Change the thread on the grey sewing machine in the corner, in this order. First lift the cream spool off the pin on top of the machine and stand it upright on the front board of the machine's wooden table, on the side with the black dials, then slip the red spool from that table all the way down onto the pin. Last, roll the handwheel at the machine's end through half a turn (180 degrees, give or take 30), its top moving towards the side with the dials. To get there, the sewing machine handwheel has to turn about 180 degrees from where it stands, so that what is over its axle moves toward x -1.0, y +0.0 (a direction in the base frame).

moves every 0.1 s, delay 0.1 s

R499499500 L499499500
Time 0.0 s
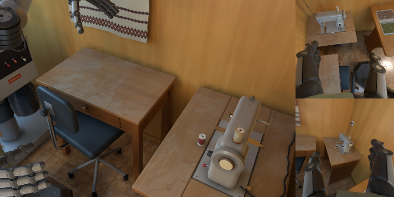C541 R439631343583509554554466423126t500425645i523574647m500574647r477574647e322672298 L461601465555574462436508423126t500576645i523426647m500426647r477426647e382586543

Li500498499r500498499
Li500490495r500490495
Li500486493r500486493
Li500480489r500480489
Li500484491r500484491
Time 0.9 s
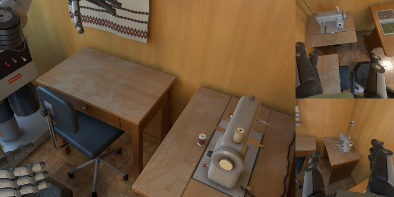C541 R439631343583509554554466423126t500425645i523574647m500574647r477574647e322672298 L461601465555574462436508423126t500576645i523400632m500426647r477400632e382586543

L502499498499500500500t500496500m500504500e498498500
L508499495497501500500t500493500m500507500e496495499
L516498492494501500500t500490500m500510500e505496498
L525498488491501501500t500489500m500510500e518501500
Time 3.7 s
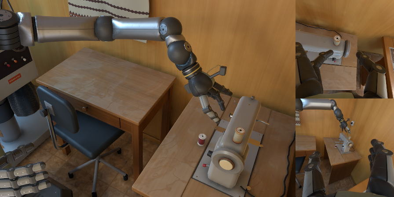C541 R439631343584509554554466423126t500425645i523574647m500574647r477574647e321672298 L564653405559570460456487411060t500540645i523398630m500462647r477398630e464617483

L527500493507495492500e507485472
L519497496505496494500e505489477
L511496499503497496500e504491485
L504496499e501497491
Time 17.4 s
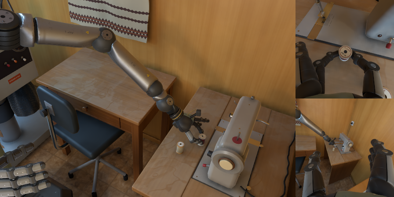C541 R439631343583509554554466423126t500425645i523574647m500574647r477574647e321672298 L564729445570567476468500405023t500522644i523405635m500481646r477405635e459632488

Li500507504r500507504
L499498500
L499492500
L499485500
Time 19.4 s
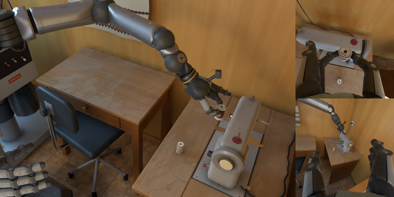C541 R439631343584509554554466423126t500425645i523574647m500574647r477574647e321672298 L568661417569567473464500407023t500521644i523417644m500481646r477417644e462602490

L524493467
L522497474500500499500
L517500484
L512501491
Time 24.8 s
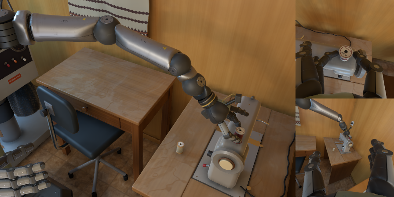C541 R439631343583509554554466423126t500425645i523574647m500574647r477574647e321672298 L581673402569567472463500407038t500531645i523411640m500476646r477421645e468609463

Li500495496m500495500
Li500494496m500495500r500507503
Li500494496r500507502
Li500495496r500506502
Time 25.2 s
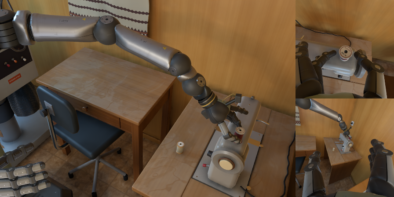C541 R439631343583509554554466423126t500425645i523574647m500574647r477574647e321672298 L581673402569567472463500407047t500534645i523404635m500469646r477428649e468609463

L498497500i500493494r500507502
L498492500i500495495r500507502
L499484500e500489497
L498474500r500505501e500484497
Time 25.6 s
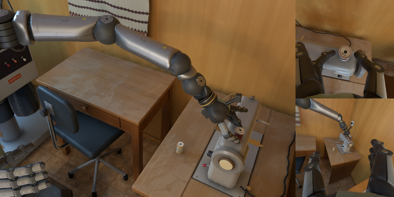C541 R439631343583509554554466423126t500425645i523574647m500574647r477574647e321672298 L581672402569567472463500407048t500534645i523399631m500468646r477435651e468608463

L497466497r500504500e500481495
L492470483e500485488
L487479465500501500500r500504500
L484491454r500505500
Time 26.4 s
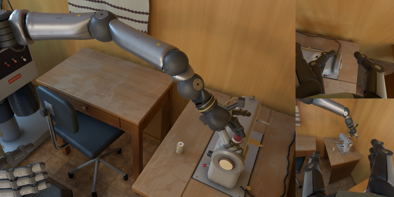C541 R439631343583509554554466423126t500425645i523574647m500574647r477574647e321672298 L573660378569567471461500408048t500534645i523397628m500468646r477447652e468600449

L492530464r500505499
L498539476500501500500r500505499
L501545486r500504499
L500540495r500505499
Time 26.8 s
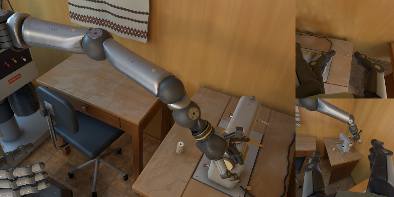C541 R438631342584509554554466423126t500425645i523574647m500574647r477574647e321672298 L570672362568567471461500408048t500534645i523397628m500468646r477453651e464608432

L496531499r500505499
L494521504r500505499
L492513506r500505498
L493507506r500505498
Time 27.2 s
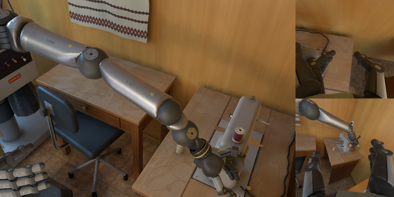C541 R438631342583509554554467423126t500425645i523574647m500574647r477574647e321672298 L570687360568567471460500408048t500534645i523397628m500468646r477459650e461618426

L492507504r500505498
Lr500505498
Li500501501
Li500504504
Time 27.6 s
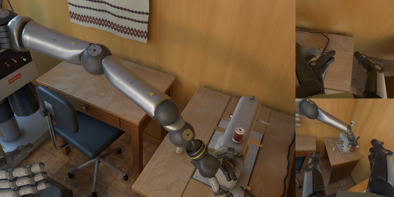C541 R438631342584509554554466423126t500425645i523574647m500574647r477574647e321672298 L568688361569567471459503409048t500534645i523396627m500468646r477465648e463617430

Li500505505
hold
L492503505i500506505
L488501507i500506505
L482500510
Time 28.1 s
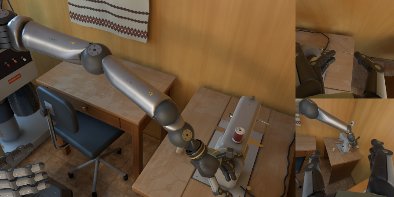C541 R438631342583509554554467423126t500425645i523574647m500574647r477574647e321672298 L567687362569567471459504409048t500534645i523397629m500468646r477467647e465616434

L477501512i500504503
L475505512i500504503
L476510512
L479514511i500507506
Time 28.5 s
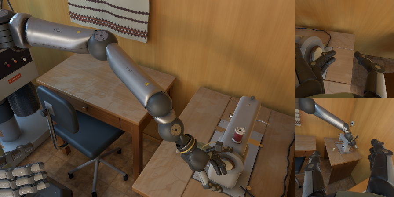C541 R438631343583509554554466423126t500425645i523574647m500574647r477574647e321672298 L558686367569566472460504409048t500534645i523394626m500468646r477467647e467612447

L481518510i500506506
L484522508i500505505
L488524506497501502500i500505505
L493525504i500508508
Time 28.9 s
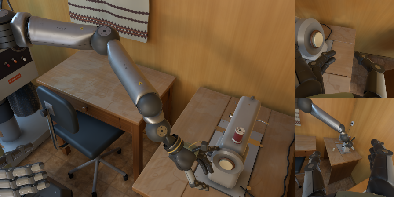C541 R438631343583509554554466423126t500425645i523574647m500574647r477574647e321672298 L551692370569566472461503408048t500534645i523392624m500468646r477467647e468614452

L498526502i500511510
L503526500i500513512
L507523498
L509516496i500513512
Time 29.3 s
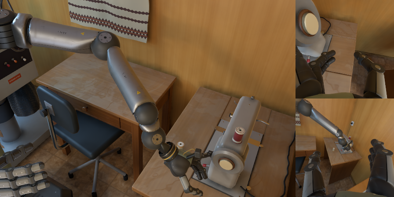C541 R438631343583509554554466423126t500425645i523574647m500574647r477574647e321672298 L549704371569567473463501407048t500534645i523392624m500468646r477467647e467621451

L509509495i500513511
L506501496i500510509
L503496497i500505504
Li500501501
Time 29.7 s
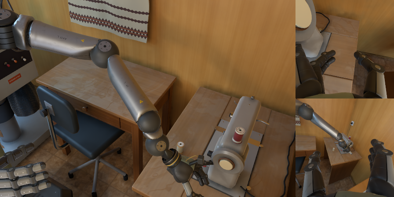C541 R439631343583509554554466423126t500425645i523574647m500574647r477574647e321672298 L552710371569567472463499407048t500534645i523398629m500468646r477467647e466624449

Li500495495
Li500495495
Lt500502500i500499499m500497500r500472502
L499497500t500506500i500501500m500494500r500437487
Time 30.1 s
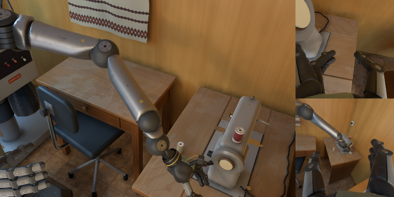C541 R439631342584509554554466423126t500425645i523574647m500574647r477574647e321672298 L551710370568567471462498408049t500534645i523394626m500468646r477467647e466624449

L496500502t500509500m500491500r500442487
L491504504t500511500m500489500r500457482
L487505505t500512500i500501501m500488500
L482494504t500513500i500498498m500488500r500490492
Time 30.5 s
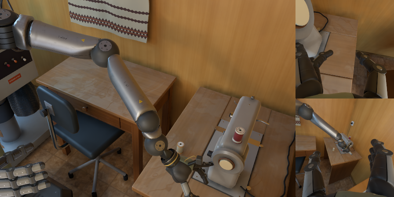C541 R439631343583509554554466423126t500425645i523574647m500574647r477574647e321672298 L550711371568567470461499408063t500541645i523398630m500460646r477407637e466624450

L478480501t500513500i500497497m500488500
L478467499t500512500i500497497m500489500r500498498
L480461496r500497497
L483461495
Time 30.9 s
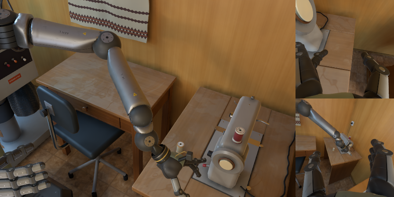C541 R439631343583509554554466423126t500425645i523574647m500574647r477574647e321672298 L541704372568567470460500408091t500555645i523399631m500446647r477400631e468619457

L486468496
L490477497e500494502
L493485499
L495492500
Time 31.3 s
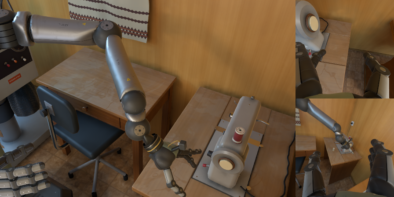C541 R438631343583509554554466423126t500425645i523574647m500574647r477574647e321672298 L535690370568567470460500408099t500559645i523399631m500442647r477399631e468612461

hold
hold
hold
hold
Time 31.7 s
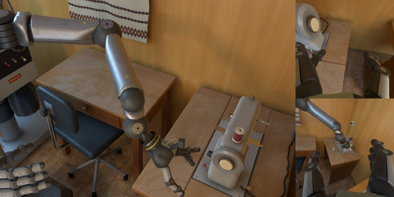C541 R439631343583509554554466423126t500425645i523574647m500574647r477574647e321672298 L534688370568567470460500408099t500559645i523399631m500442647r477399631e468612461

hold
hold
hold
hold
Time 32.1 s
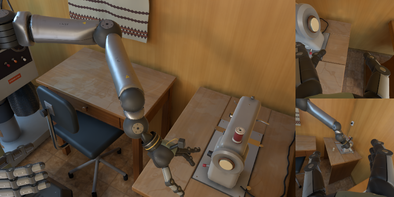C541 R439631343583509554554466423126t500425645i523574647m500574647r477574647e321672298 L534688370568567470460500408100t500559645i523399631m500442647r477399631e468612461

hold
hold
hold
hold
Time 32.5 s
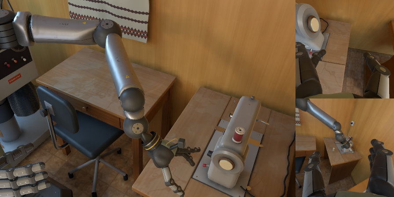C541 R439631343583509554554466423126t500425645i523574647m500574647r477574647e321672298 L534688370568567470460500408100t500559645i523399631m500442647r477399631e468612461

done
